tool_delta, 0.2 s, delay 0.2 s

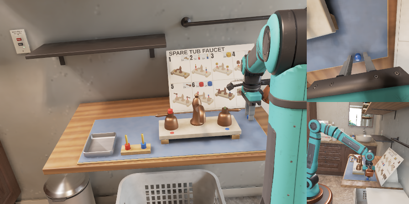R 362 578 987, 0 100 0, 0 0 100, 33. Camera 1364, -4 44 90, 100 9 0

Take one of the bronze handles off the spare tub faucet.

R499500491500500500507
